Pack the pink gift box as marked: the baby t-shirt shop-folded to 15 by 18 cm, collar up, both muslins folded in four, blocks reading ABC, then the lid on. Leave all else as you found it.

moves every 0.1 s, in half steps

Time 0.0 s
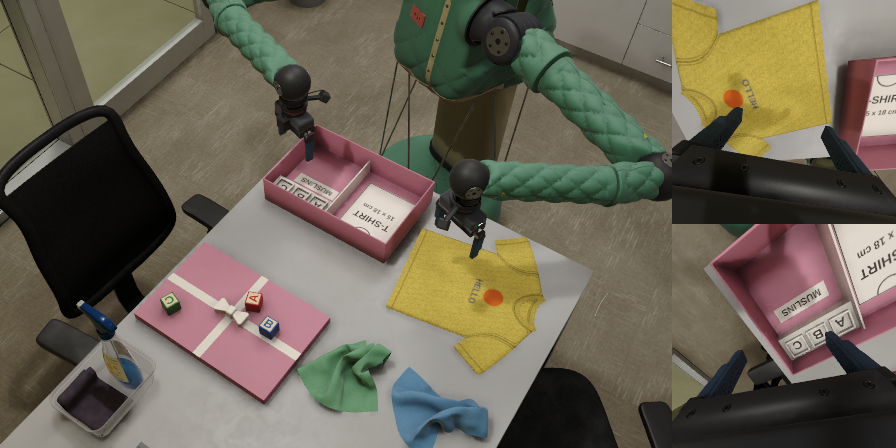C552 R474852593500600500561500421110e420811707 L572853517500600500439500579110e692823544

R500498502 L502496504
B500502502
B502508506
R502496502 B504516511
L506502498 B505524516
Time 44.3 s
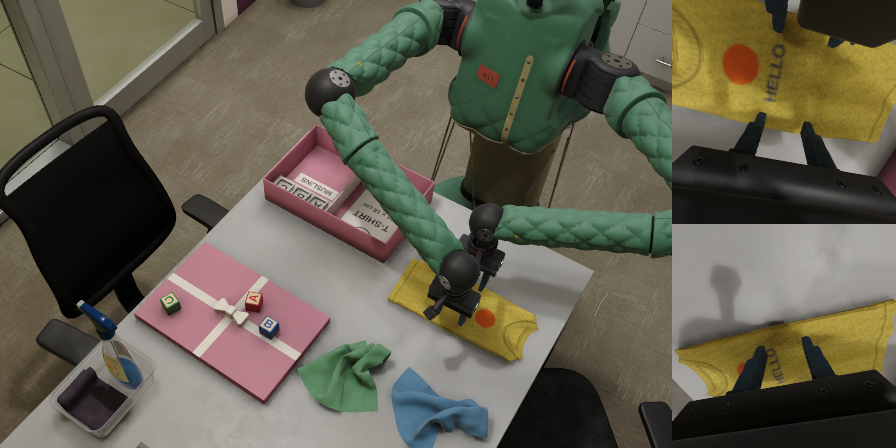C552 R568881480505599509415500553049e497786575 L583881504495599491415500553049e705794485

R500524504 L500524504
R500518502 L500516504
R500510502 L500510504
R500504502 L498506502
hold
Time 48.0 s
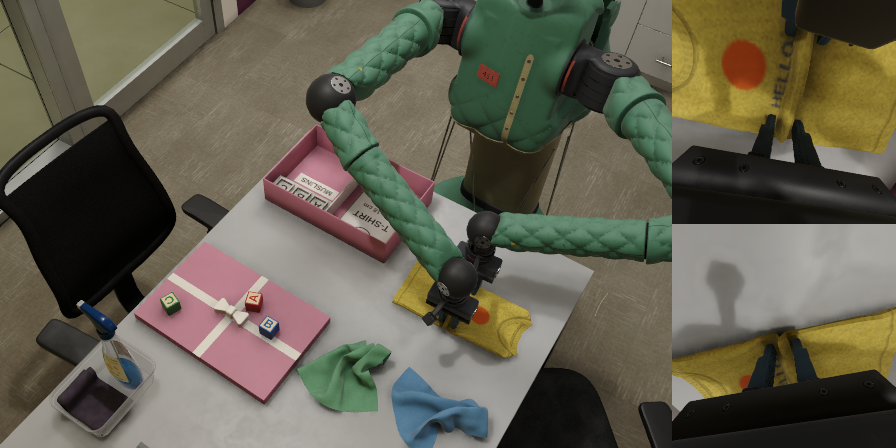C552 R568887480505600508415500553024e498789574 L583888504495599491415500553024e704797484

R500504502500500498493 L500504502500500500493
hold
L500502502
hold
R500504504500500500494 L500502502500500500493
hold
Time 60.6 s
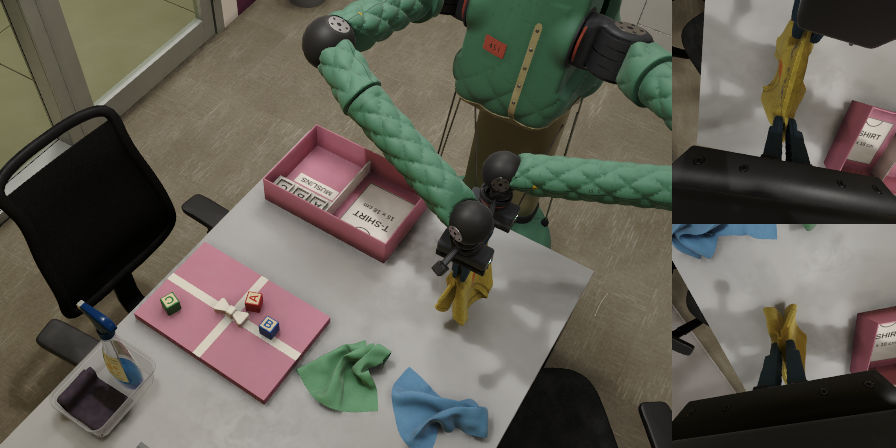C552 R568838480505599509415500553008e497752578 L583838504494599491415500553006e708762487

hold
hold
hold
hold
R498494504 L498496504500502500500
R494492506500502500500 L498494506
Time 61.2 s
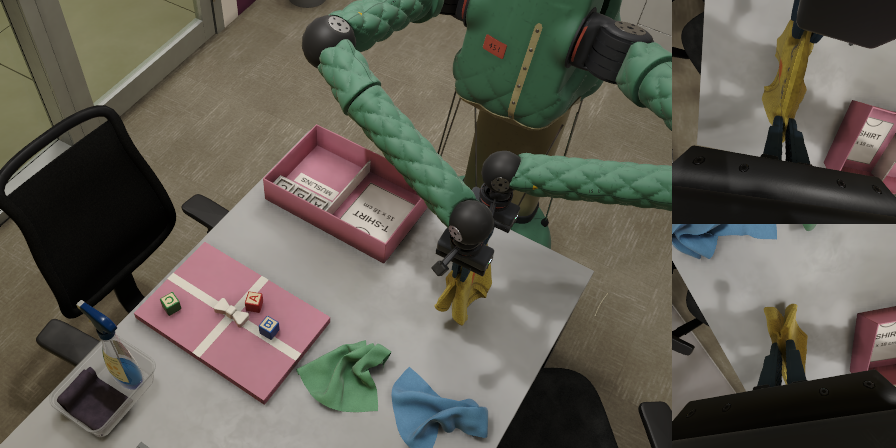C552 R568838480505599509415500553008e497752579 L583838504494599491415499553006e708762487

R490490510500504500500 L496490506498504500500
R489486513500506500500 L494484508498506500500e490494498
R485480517500508500500 L493480512500508500500e488492499
R481476521500510500500 L491476514500510500500
R477472523500514500500 L489474517500514500500
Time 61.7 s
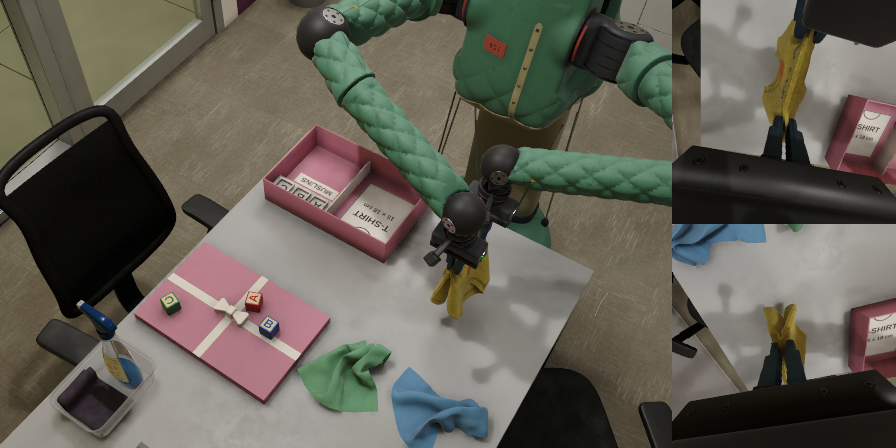C552 R565834484506599508419500558008e493749582 L581834506493599491419500558006e707760487

R475470525500516500500 L487470519500516498500
R471468529500516500500 L485468521500518498500
R469466531500516498500e479484525 L483468521500518500500
R470466533500518500500e479484527 L483468521500518500500
R470468535500520500500e477488527 L483468521500520500500
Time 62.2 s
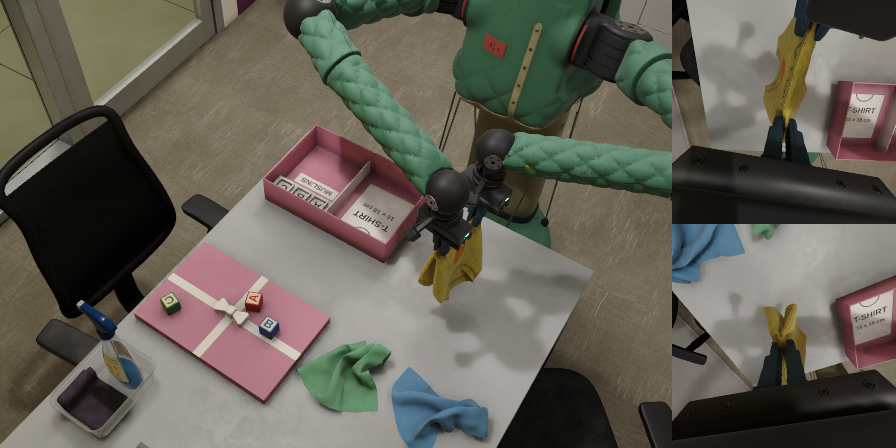C552 R557826491507599507429500570008e486742591 L577826511493599492430500571006e703756487

R468474536500522500500 L481472523500520500500
R466476538500522500500 L479476523500520500500
R466480538500522500500 L477480521500522500500
R466484540500522500500 L475484521500522500500
R466490540502524500500 L473492523500524498500e464496494
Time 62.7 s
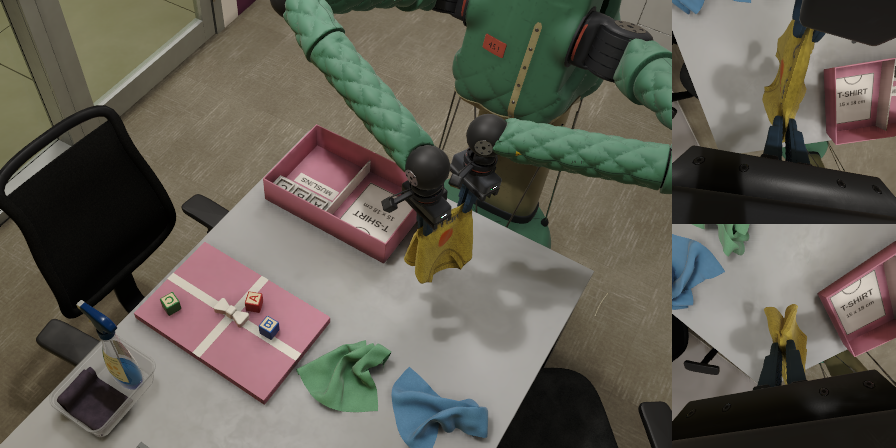C552 R548821501509599505445500584008e478737603 L571821516491599494446500584006e697754486

R464494542502524500500 L473496523500524498500
R464496544500524500500 L473496521498524500500
R464496544500524500500 L473498521498526500500
R466496542500524500500 L473496521500524500500
R468496542500524500500 L471496523500524500500
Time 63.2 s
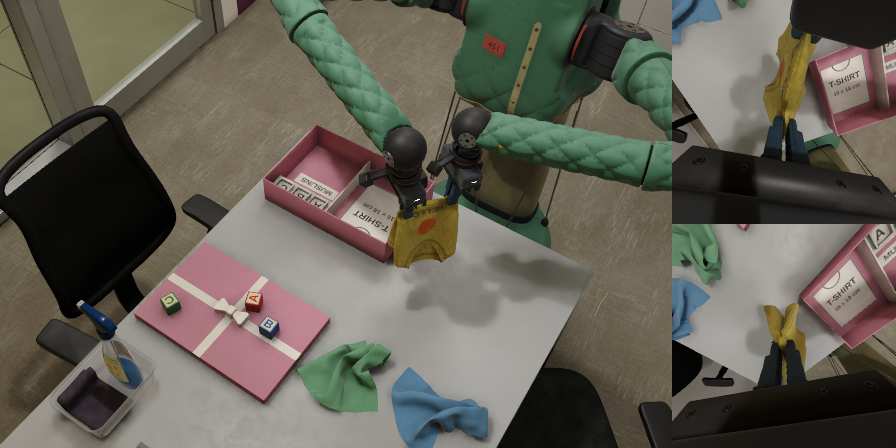C552 R538821512510599504466500594008e470734616 L564821521491599496467501594006e688753485

R468498544502524500500e482494535 L471498523500524500500
R468498546502524500500e484494535 L471498521500524500500
R468496546500526502500e480498537 L469498523500526500500e456504496
R468498546500526502500e480502537 L469498523500526500500e456502498
R468496546500526500500e480500539 L469498523500526500500
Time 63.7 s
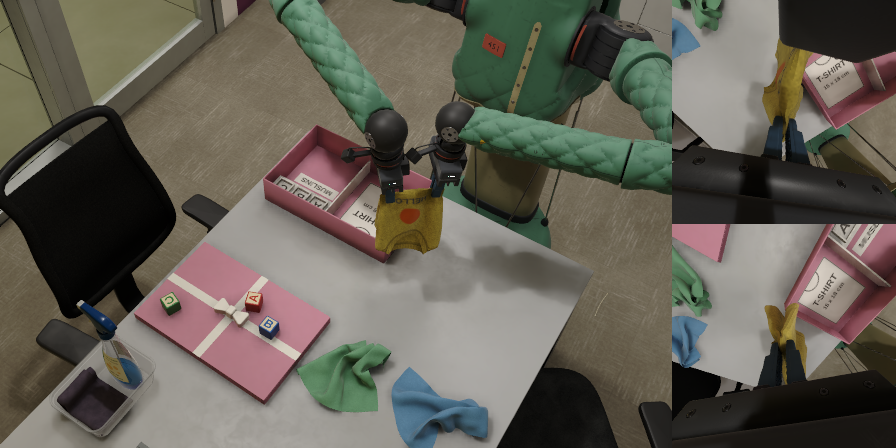C552 R529821523510600502490500599008e465730629 L555821527490600498490501600006e678752485

R470496545500524500500 L471496521500524500500
R470496545500524500500 L469496523500524500500
R470496545500526500500 L469498523500526500500
R472498545500526500500 L469498523500526500500
R474498545500524500500 L469498521500524500500
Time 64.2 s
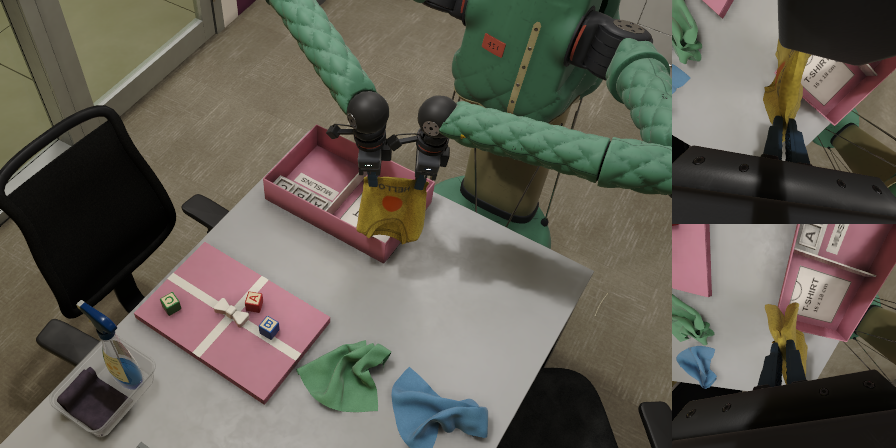C552 R521821535510599499513500599008e459728643 L547821532491600501514501599006e668754484

R472496545500526500500 L469498523500526500500
R472496545500526500500 L469496523500526500500
R474496545500526500500e490498541 L469496521500524502500e458508502
R474496545500526500500 L471498521500524502500
R478498543500524500500 L473498521500524500500
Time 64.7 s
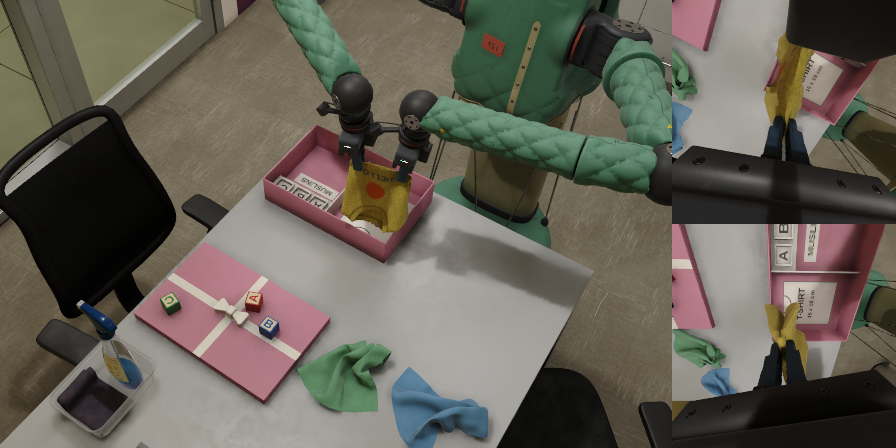C552 R513820547510599496537500593008e456727659 L538821538491600503537501593006e657754485

R478498541502522500500 L473498519500524500500
R482496535502520500500 L475498515500520502500
R485496529500518502500 L481498513502516502500
R489498525500514502500 L486496511502514500500
R493496520500510500500 L490496508500512500500
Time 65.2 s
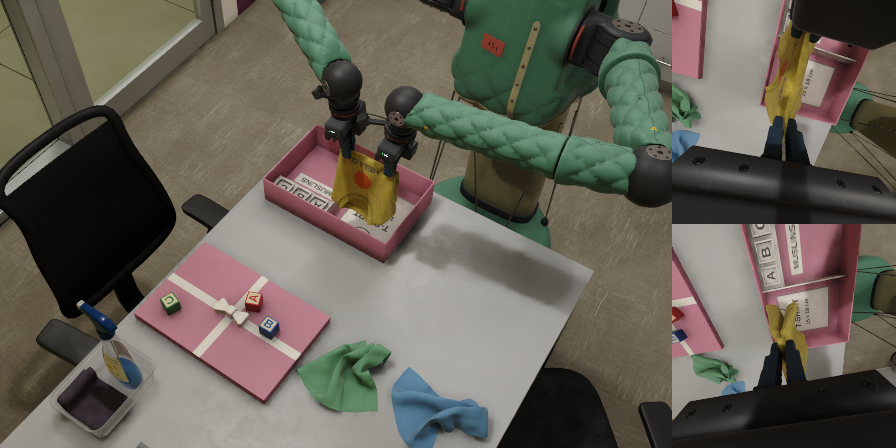C552 R507821556509599495553500585008e453728670 L531821542492600505553500585006e649757486

R497496514500508500500 L494496506
R498496508 L498498504500504502500
L500498502
hold
hold
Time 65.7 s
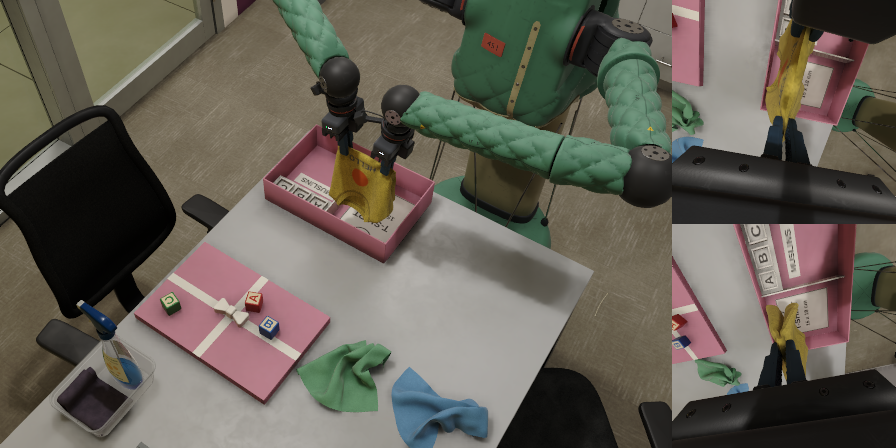C552 R506820558509599494556500583008e453728672 L529821543491599506557500582006e648757486

hold
hold
hold
hold
R506498500 L506498500
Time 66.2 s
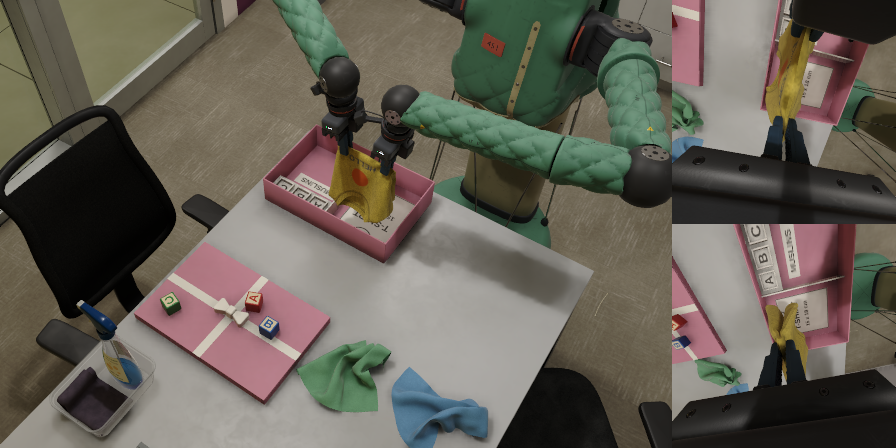C552 R506820558509599494556500583008e453728672 L529821543491599506557500582006e648757486

hold
hold
R504496500 L504496500
hold
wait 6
R502496500 L502498498
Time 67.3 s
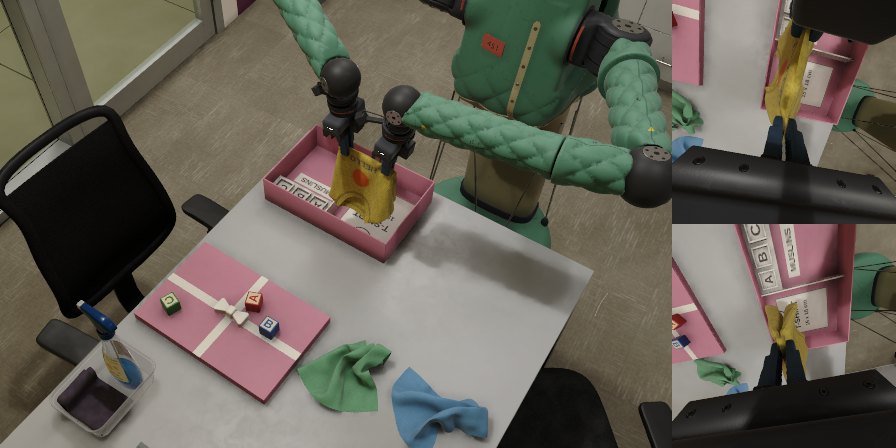C552 R507821558509599494556500583008e453728672 L530821543491599506557500582006e648757486

R500496496 L500498496
R498498490500502500500 L496498490e490502502
R493498484 L493498484
R489498478 L491496478500500500500
R487498475e503502470 L487498473
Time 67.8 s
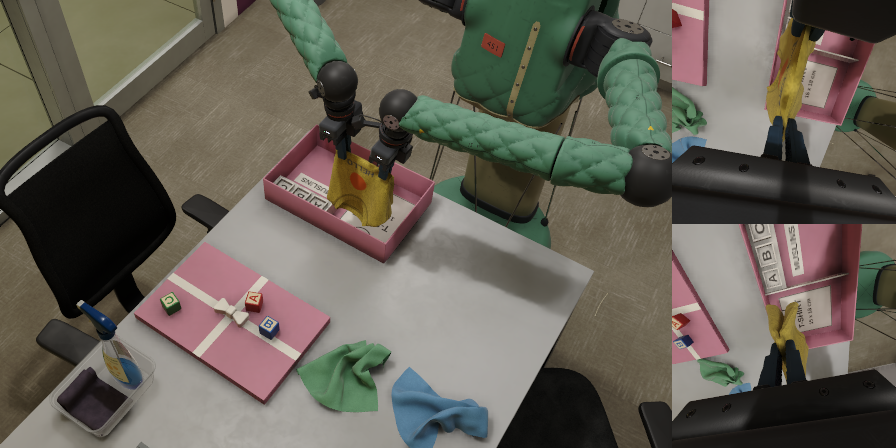C552 R505821555509599494557500582008e453728669 L528821539491599506557500582006e648757486

R487500471 L485500469
R485502469 L482500467
R483504469 L483500469
R481504469 L481502469
R481506469 L481506469
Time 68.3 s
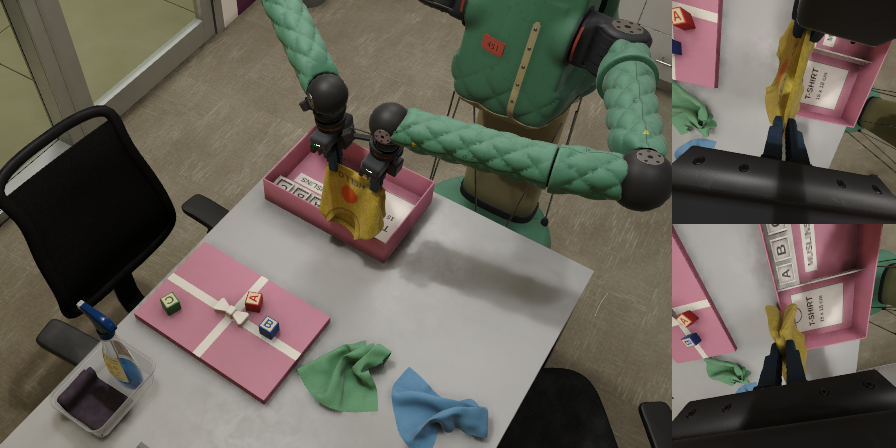C552 R499822546509599494556500583008e454729663 L522822530492599506557500582006e646759486

R483508469 L483508469e482514501
R483510469 L483510471e482514501
R483512471 L483514471e480518501
R483518475 L485520473
R485522477 L487522477
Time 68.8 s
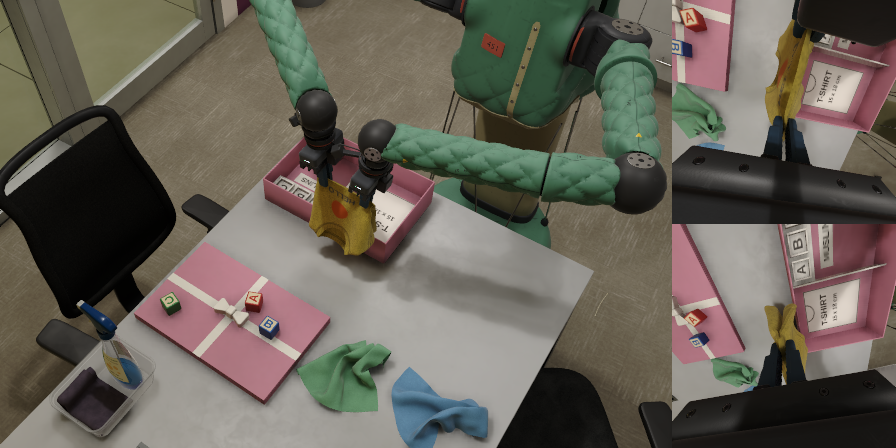C552 R494827538509599495556500583008e454732656 L517827522492599506557500582006e643762486

R493528484 L493528484
R500534494496500502500 L500532494498500502500
R504534504494502504500 L504534502496500502500
R508532510494502504500 L508534510494498504500
R513534513494500504500e490530492 L511534516492498504500e496516498
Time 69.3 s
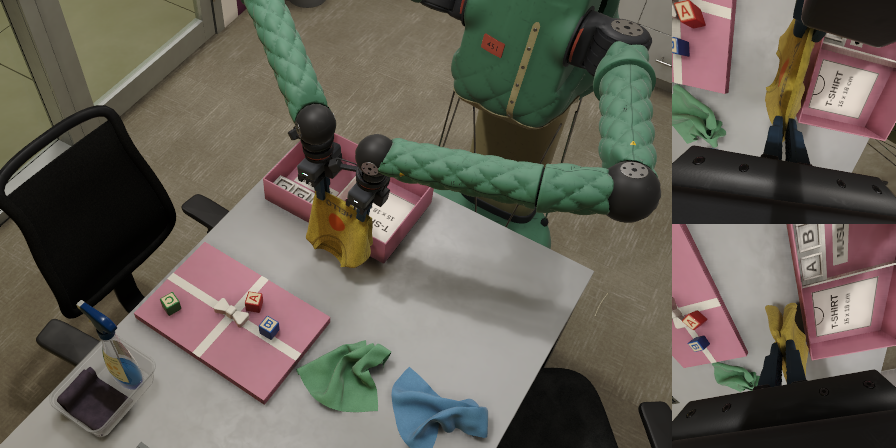C552 R493836536507599491557503582008e453735654 L516836521490599503556503583006e643767485

R513532515494500504500e482546499 L513532515492500504500e496512498
R515530521494500504500e484538503 L517528521494500504500e500514498
R519524525494500504500 L519524525494500504500
R523518527494500504500 L523520527494500504500
R523516531494502502500e486530511 L523516529496500504500
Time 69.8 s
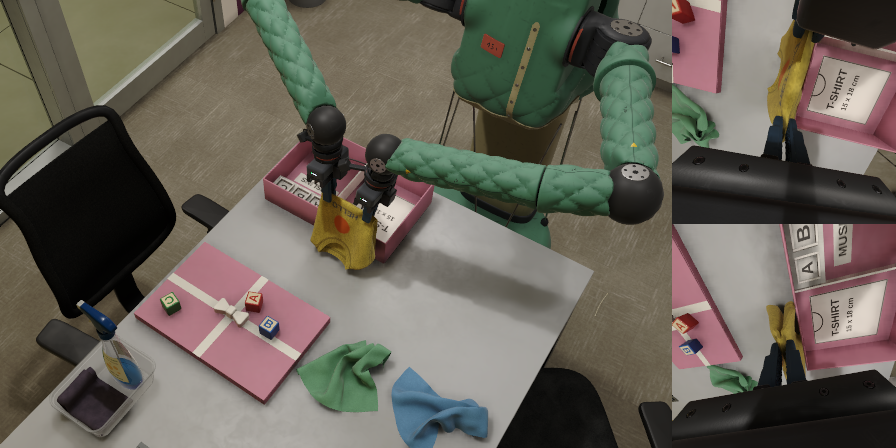C552 R497844542503599486556510582008e450741658 L520845527486599497556510583006e644768485

R523516531496502502500e481546513 L523514529496500502500
R521516531496500502500e484538511 L522516533496500502500
R521516531496500504500e490524506 L521516531496500502500
R521516529496500504500e488532507 L523516529496500502500
R523518529496500504500e484548509 L523518529496500504500
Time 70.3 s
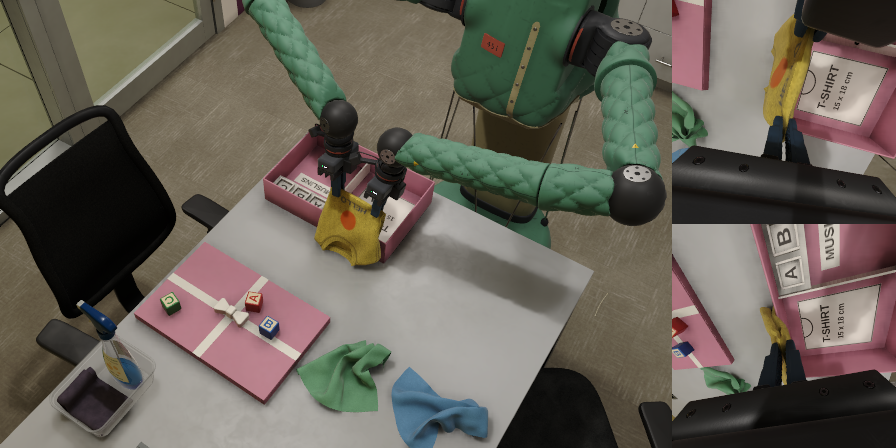C552 R502849550500598482556515581008e446749663 L525850535484598493555514582006e645769484

R523518529496500502500 L521520529496500504500
R521520527496502502500 L521520527496500502500
R521520527494500504500e490536504 L521520529496500502500
R521520527494500504500e485552513 L521520529496500504500
R521522529496500502500e488550509 L521522529494500504500
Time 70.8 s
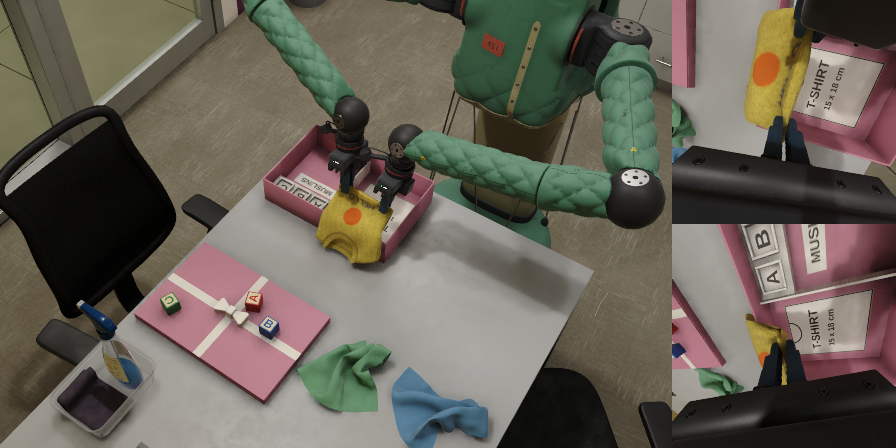C552 R508856558497597477556520580008e443758668 L531856542481598490554520582006e645771484

R521522527496500502500e490546506 L521522527
R521520527496500502500e489554513 L521520525496500502500
R521520527496500502500e489570515 L521520527
R521518525e489588517 L519518525498500502500
R519520525498502502500e489602521 L519518525498500502500
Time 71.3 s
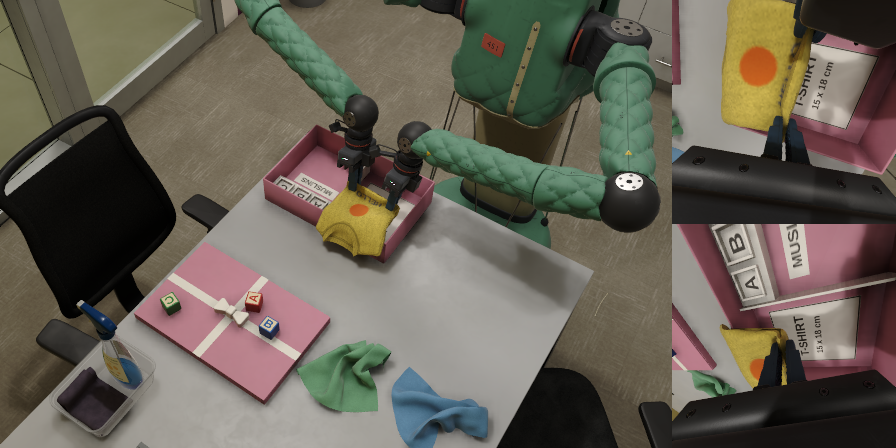C552 R513862565496597474556524580008e439775673 L536862549479597486554524581006e644774484

R519522527e491608524 L519520527
R519522527498500502500e499600522 L521522527498500500500
R521522527e501592522 L521522527
R521522527e505584520 L521522527
R521522527498500500500e507578524 L521522529500500502500
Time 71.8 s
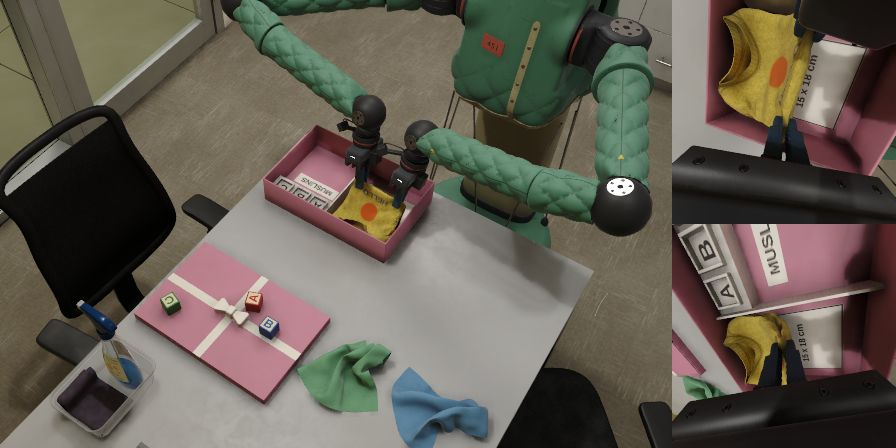C552 R517868572494596474556525579008e439800680 L541869557478596485554525581006e641778484

R521522527e509568522 L521520527
R521524527e509564522 L521522527
R521522527e511560520 L519522527498500500500
R519522525e511552518 L519522527
R519522525e511548518 L519522525
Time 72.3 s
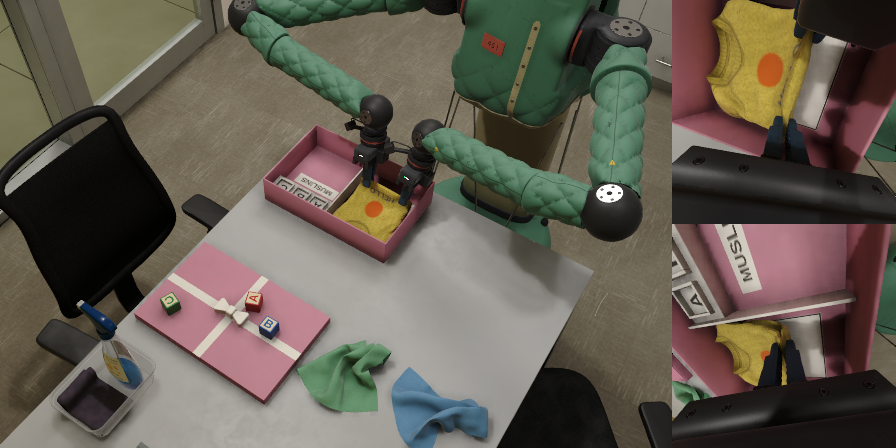C552 R522875579494596473556526579008e441816687 L545875564477596484553526581006e638783485

R519520523e511544516 L519520521
R517516519e511536514 L517516519
R513512513e508528510 L513512515
R511510512e506520508 L509508512
R506506508 L506506508
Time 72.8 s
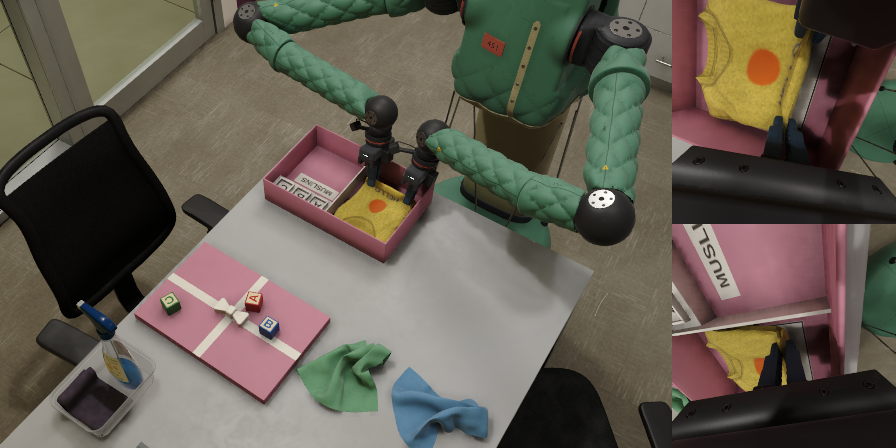C552 R526880584494596473556525579008e444825690 L549880568477596484553526581006e636788485

hold
hold
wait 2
R504498502 L504498502502500500500
R504498502502500500500 L504500504
R504500504504500498500 L504500506504500498500
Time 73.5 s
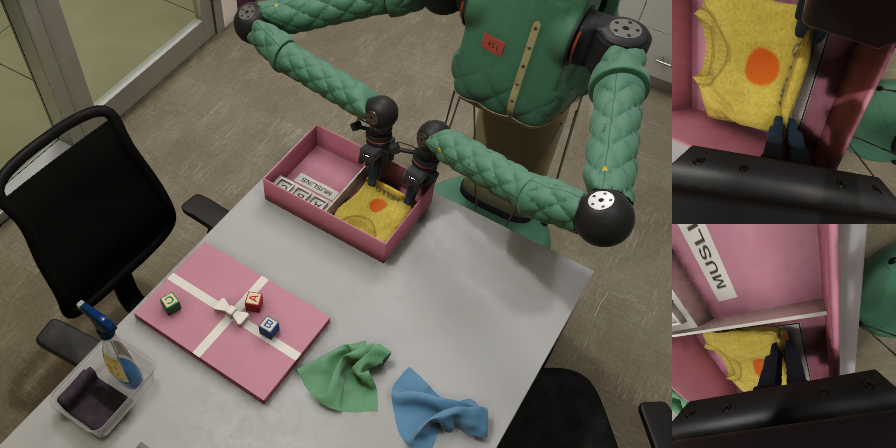C552 R526881585494596473556525579008e444825691 L549881569478596485553525581006e637788485

R504502506506500498500 L504502506506502496500
R504502506506500498500 L504502506506502496500
R506502506506500496500 L504502506506500498500
R504502508506500496500 L504502506508500498500
R504502508506498496500 L504502506506500496500
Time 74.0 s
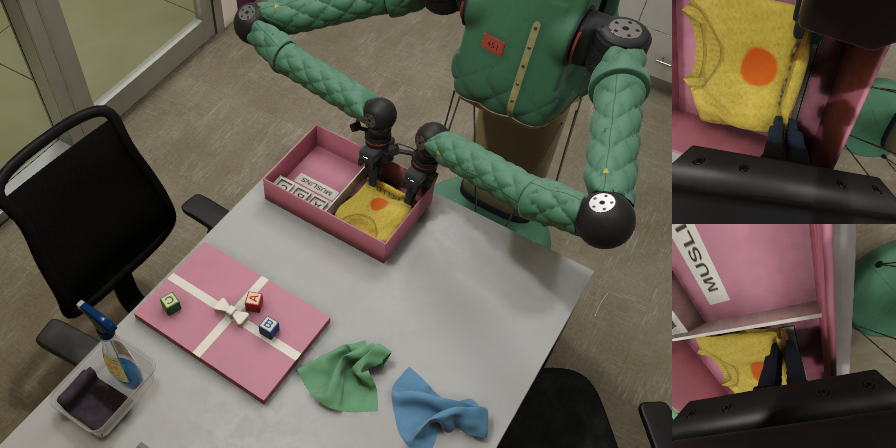C552 R527882586498598479557519580008e444826690 L550882571481598491555518582006e638790485

R504500504 L504502506504500498500
R504500502502500500500 L502500504504500498500
R504498502502500500500
hold
L504498502
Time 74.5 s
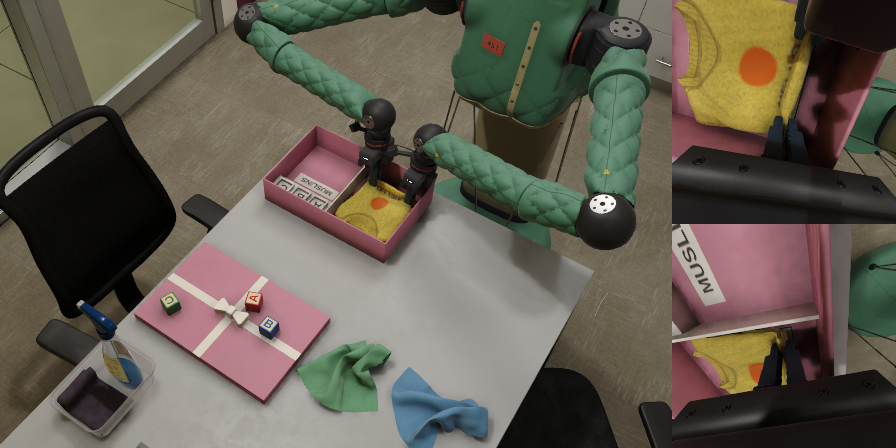C552 R527882587499598481556516581008e444826690 L550882571483598494555515582006e638790485

hold
R502498500500500500516 L502498500500500500518
L502498500
hold
hold
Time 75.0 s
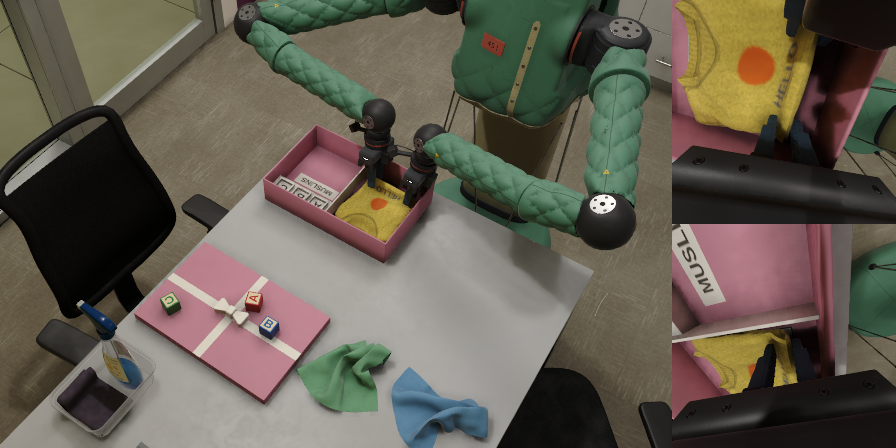C552 R527882587500598481556516581024e444826690 L550882571483598494555515582024e638790485

hold
hold
R502494502 L502494502
R502488502 L504488502
R504480504 L504480502e502484498
R504474504 L504472502
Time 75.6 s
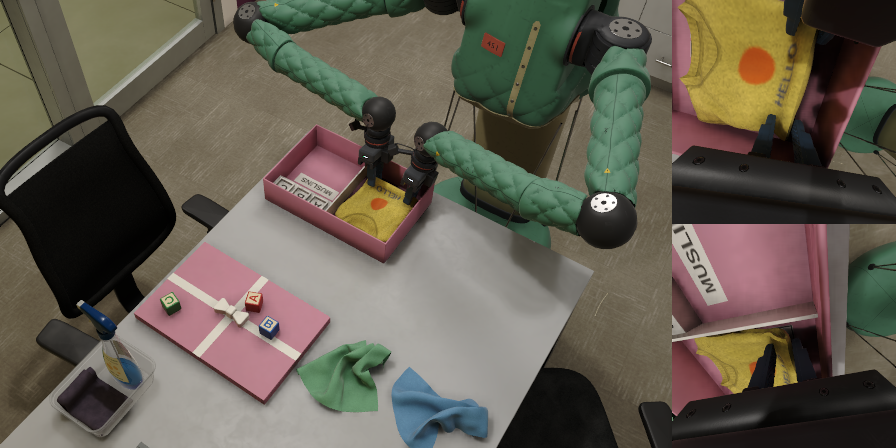C552 R527880587500598481556516581024e444825691 L550880572483598494555515582024e638789485

R502464504 L506464502
R500458502500500500504 L506460500500500500504
R494460496504500500500 L504462492502500498500
R486466491508500500511 L499464482504500496511
R477472481512500497500 L493472470506502492500
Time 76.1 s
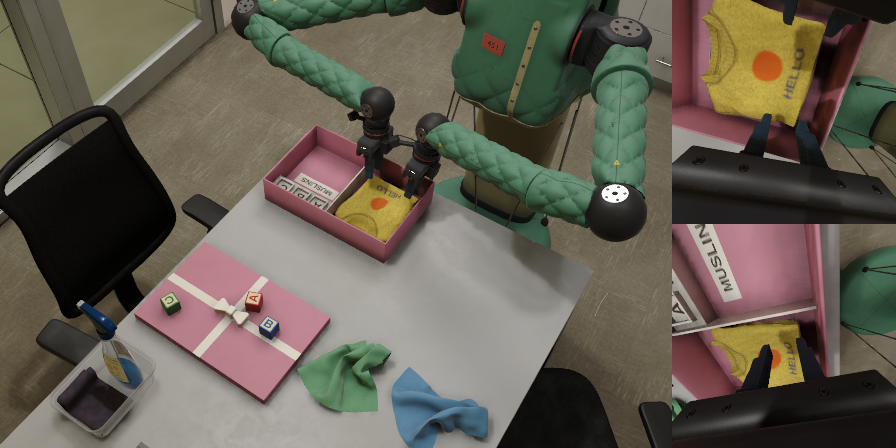C552 R525871587500599483556514582035e442821689 L550871570484599495555513582035e641782484

R475480475514500497505 L488482465508502490504
R471488471514500497500e497488470 L484488461506500490500
R471490469512502497500e499492470 L484490461504500490500
R471492471510500500500e501496470 L484492463504500492500
R473496471508500502500e501498470 L482494461502500494500
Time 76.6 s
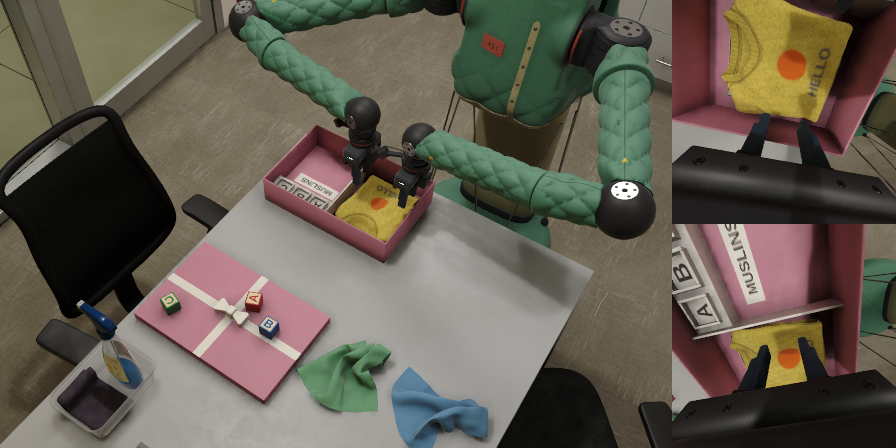C552 R517868579502600496557502582040e442818682 L546868559494600500557503582039e644779484

R475500469 L482498461500500494500
R473500469502500502500 L484502463e494500502
R471502469504500504500 L482504463500500496500
R475504471 L482504467
R481504475502500502500 L487504471500500498500
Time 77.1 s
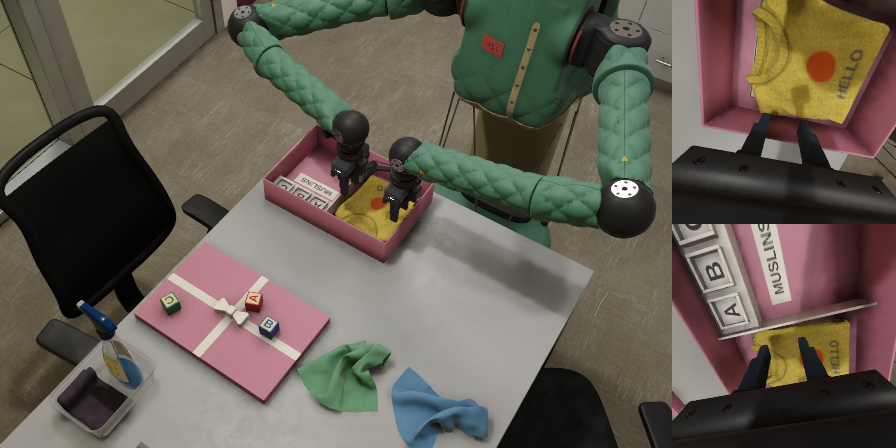C552 R509869570501600499557500582040e442818677 L540869549498600500557500582039e644779484

R485504481 L491504478
R491502486 L493502484498500500500
R496502492500500502500 L496502492
hold
L502498500
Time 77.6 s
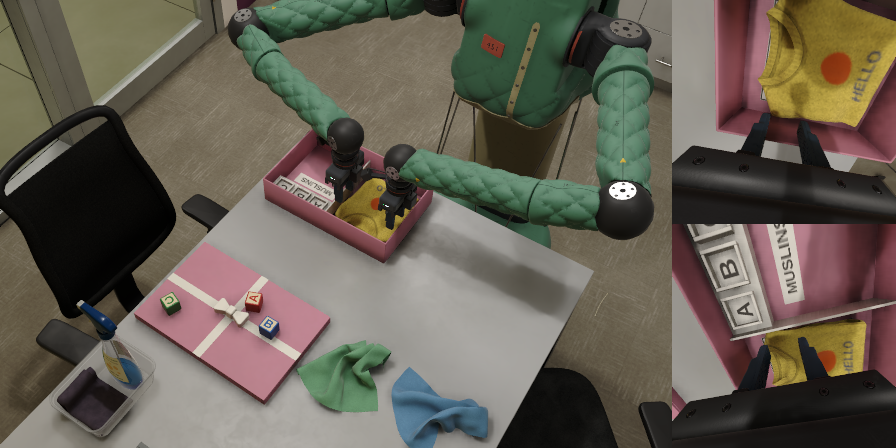C552 R506871567500600500557500582040e442819675 L538870545499600500557501582039e643780484

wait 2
L504498502
R504500504 L504500502
R504502506 L508504504500498498500
R504504510 L510506508
R507508512 L512510509
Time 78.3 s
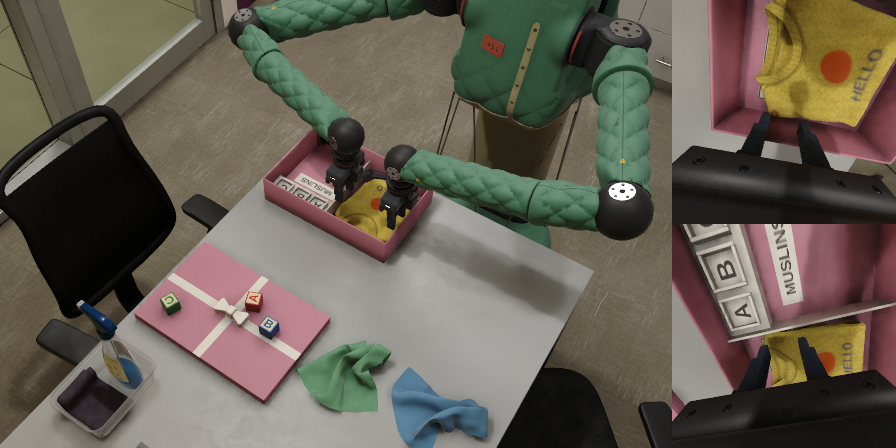C552 R506872568500600500557500582040e442819676 L539872545500600500556500583039e643780484

R507510514e500502508 L512514509
R507512512e502504504 L510518506
R504516508e500504504 L508520504
R502520504e502512500 L506522504
R502518500e502512498 L504520502
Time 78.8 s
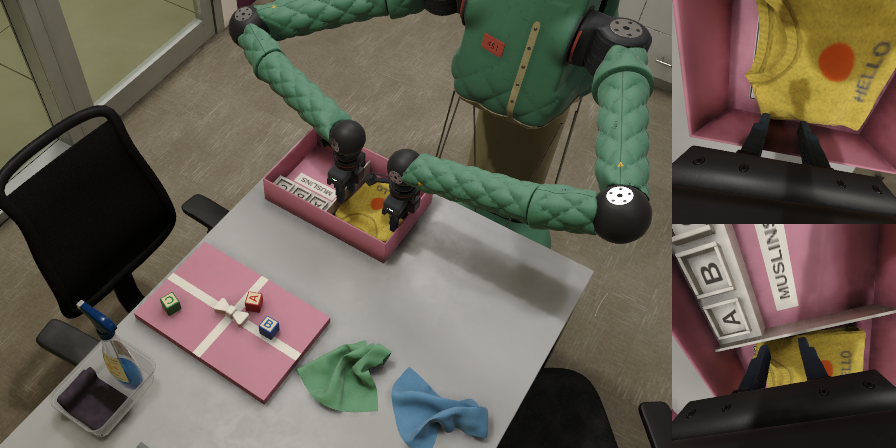C552 R507876570500600500557500582040e442820678 L541877547500600500556500583039e643783484

R504520500 L504520502
R502520502 L502518500
R502520502 L502518500
R502518500 L502516502
R504516500 L502514502
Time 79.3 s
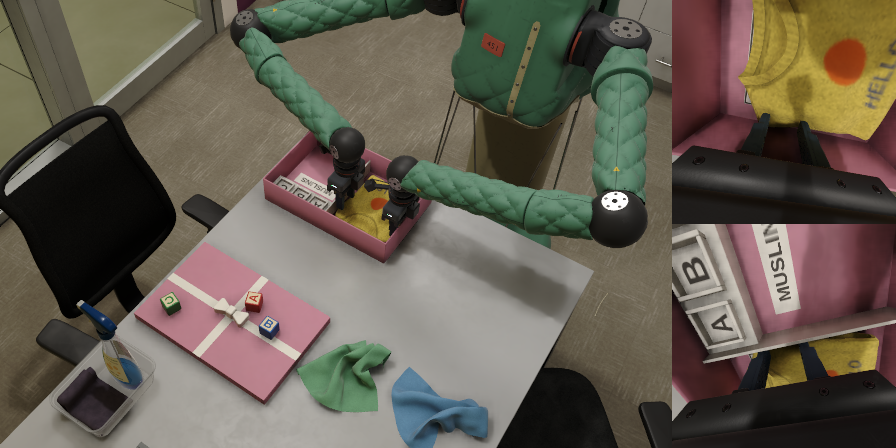C552 R507883570500600500557500582040e443822678 L541883547500600500556500583039e642787484

R502512500 L502510500
R502508500 L502506500
L502502500
R502500502
hold
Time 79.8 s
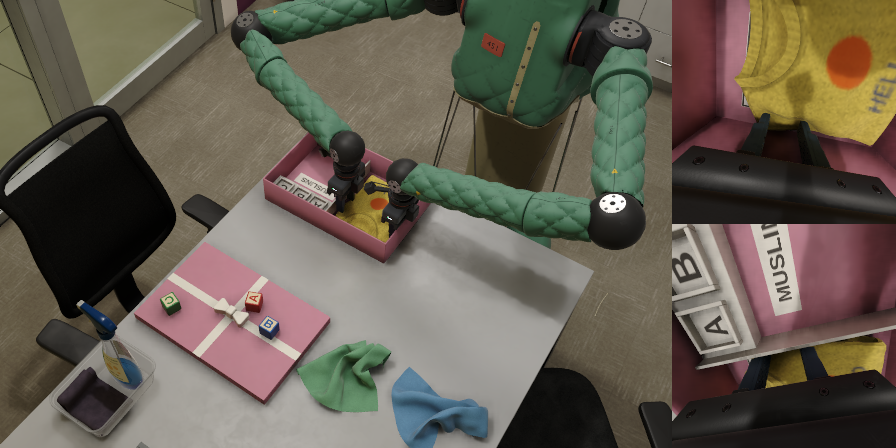C552 R507885570500600500557500582039e443823678 L541885547500600500556500583039e642788484

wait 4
R502498500 L504500500
hold
hold
R502500500 L502498502
hold
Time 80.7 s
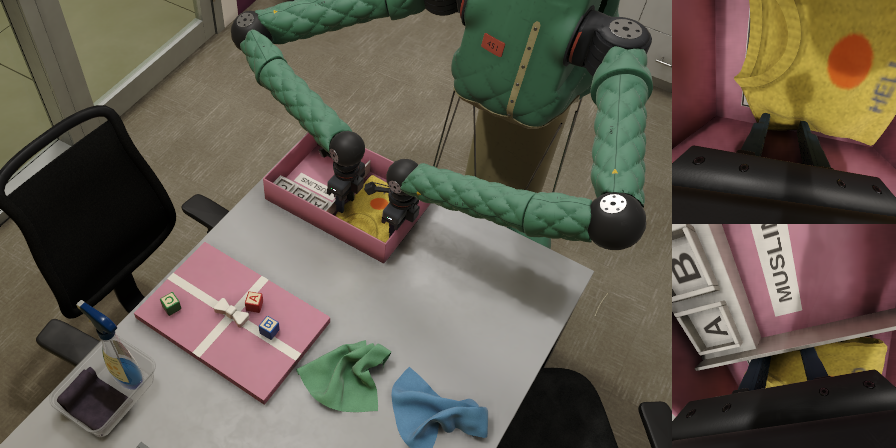C552 R507886570500600500557500582039e443824678 L541885547500600500556500583039e642788484

L502500500
hold
hold
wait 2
R504500500 L502498502
hold
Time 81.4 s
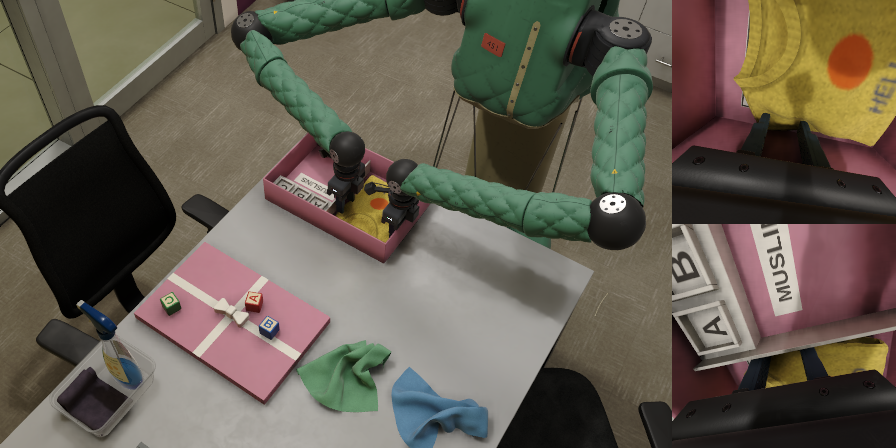C552 R507886570500600500557500582039e443824678 L541886547500600500556500583039e642789484

R504498500498500498500 L500498502
R506498500 L496500504502500502500
R508498498 L494500506
R508498496500498498500 L496498504502500502500
R508498496498498498500 L496498504
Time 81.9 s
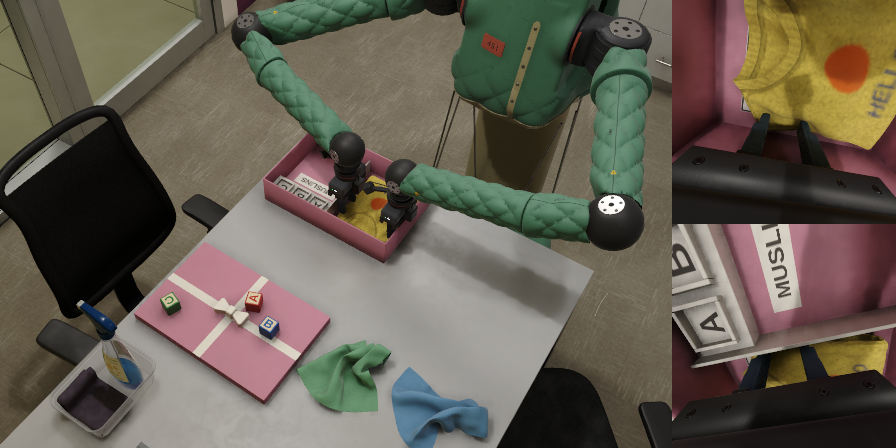C552 R508886569502600499556500583039e443824678 L540886548499600501556499583039e641789484

R508498498498500498500 L494500506500500502500
R510498498 L494500508500500504500
R510498496498500498500 L494498506502500504500
R510498496498500498500 L496498506
R508500496498500498500 L494500506502500502500
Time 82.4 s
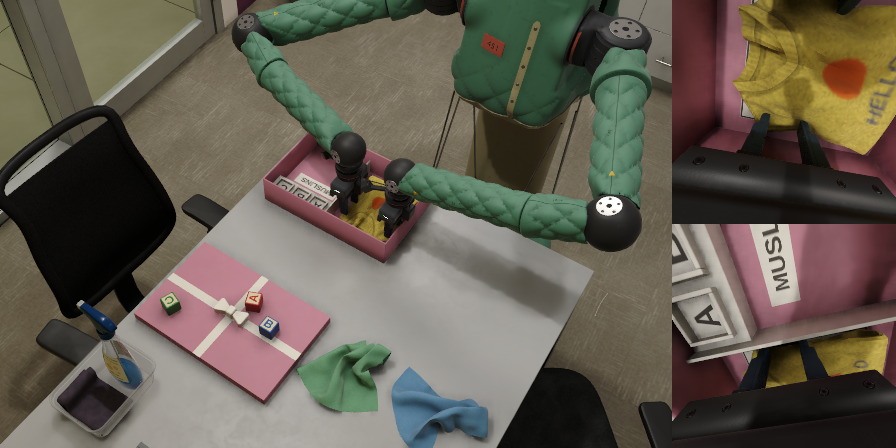C552 R510886568503600497556500583039e444825678 L538886549497600502556500583039e641791484

R508500496498500498500 L494500506
R508498498498500498500 L494498506502500504500
R510498498500500498500 L494498506
R510500498500500498500 L496498506
L496498504500500502500
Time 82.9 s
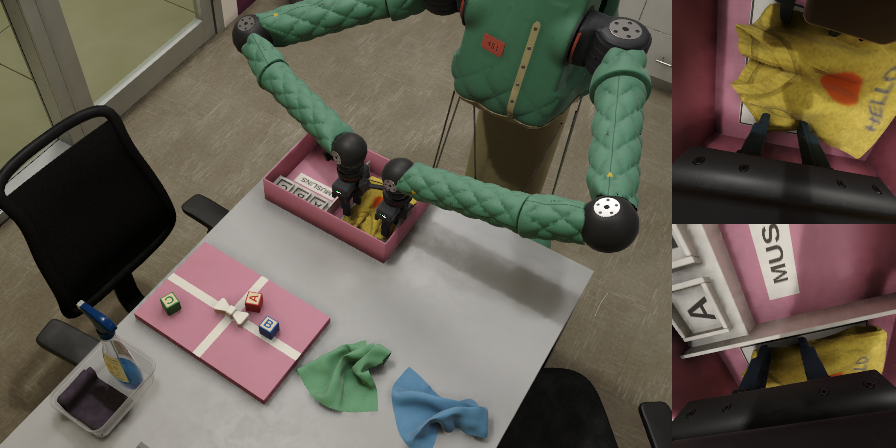C552 R511886567505600496556500583039e444826677 L536886551495600504556500583039e640792484

R504498500498500498500
L500498502
R504498500500500500500
hold
hold
hold
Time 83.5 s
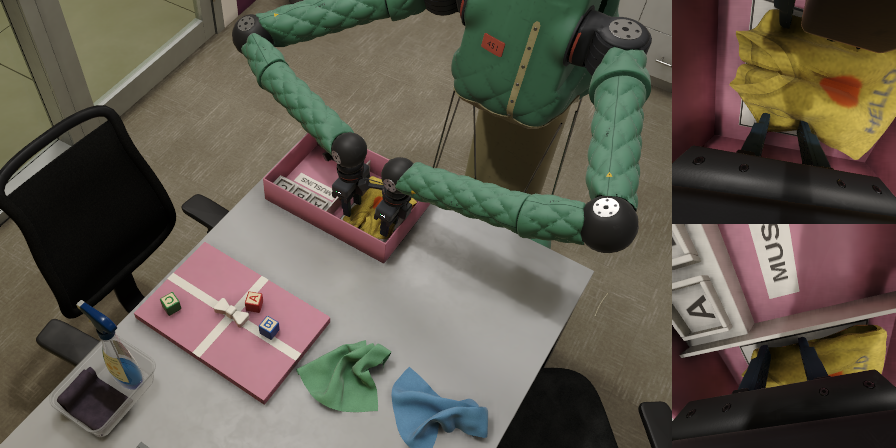C552 R512886567506600496556500583039e444826677 L535886551495600504556500583039e640792484

R502494500 L502494500
R502490500 L502488500
R502480502 L504480500
R500470502 L506470500
R500460502 L506460500
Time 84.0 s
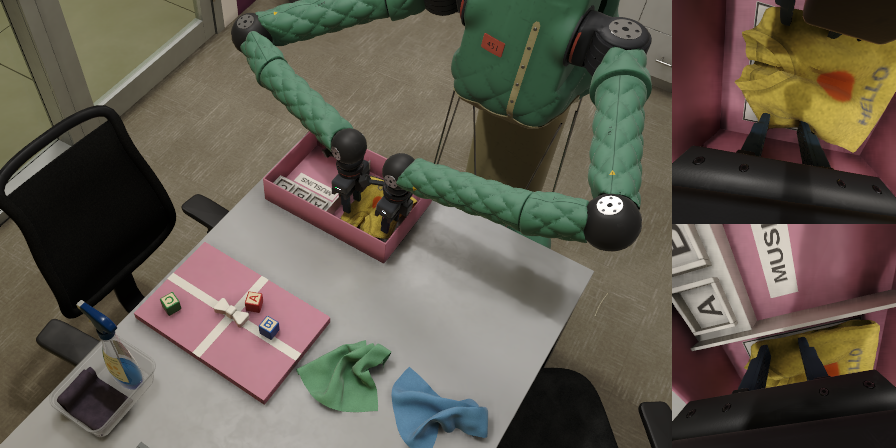C552 R511881567506600496556500583040e444825677 L536881551495600504556500583039e641790484

R498450502 L506452498
R496448502 L506450496
R496448502 L506448494e510474498
R494448502 L506448492e506472500
R492448500 L504448490e512476497
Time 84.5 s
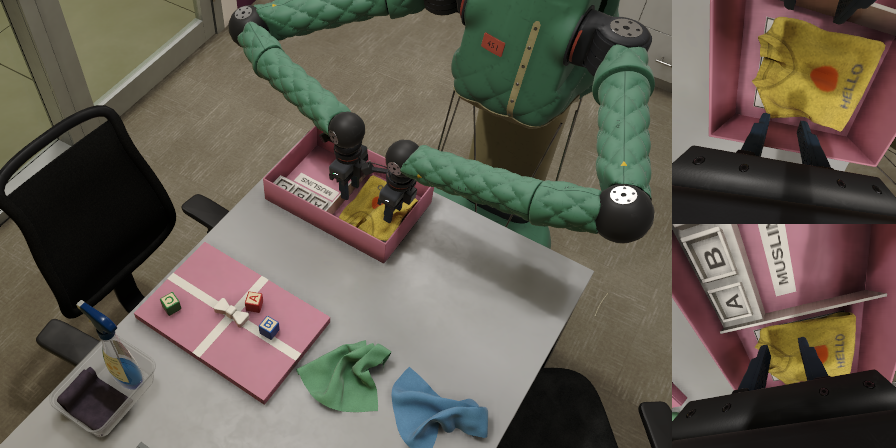C552 R509868568506600496556500583040e442819678 L537868549494600504556500583039e644782483

R494452498 L503452484e514482497
R496456496 L507456478e518482497
R496460494 L510462467
R496468492502500502500 L516470463500500498500
R498474490502500504500 L518474461498500498500
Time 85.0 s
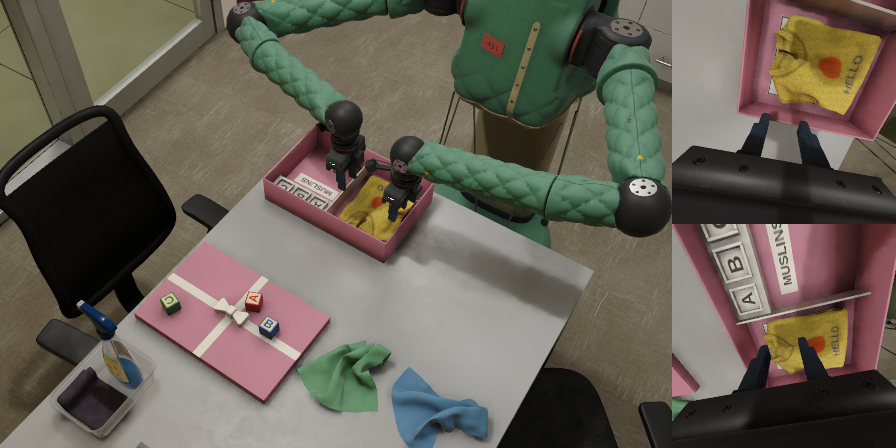C552 R508858566505600496556500583040e441815676 L539858541495600504556500583039e650776482

R498478490502500504500e499490480 L518476457498500496500
R496482492502500504500e499490482 L518482457498500496500
R496484492502500504500 L518486457498500498500
R498488492504500504500 L520488455498500498500
R498490492504500504500 L520490459498500496500
